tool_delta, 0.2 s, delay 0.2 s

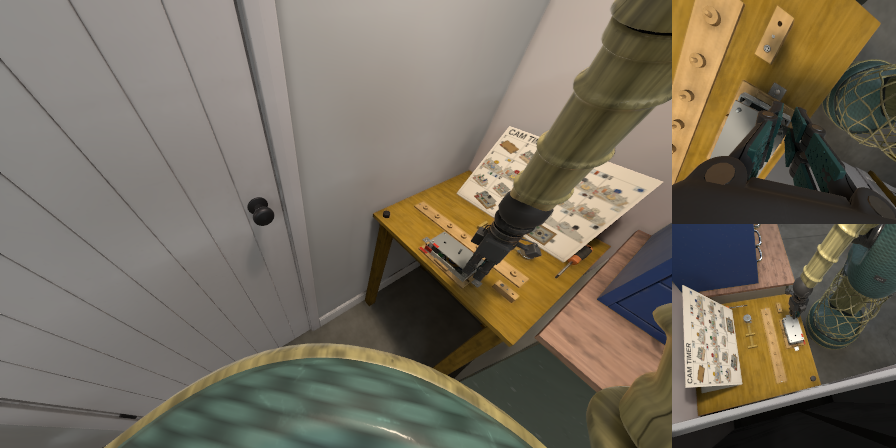R 394 542 349, 1 100 0, -69 0 -72, 15. Camera 1414, 0 72 70, 100 0 0

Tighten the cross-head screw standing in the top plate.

R496487500501499397500
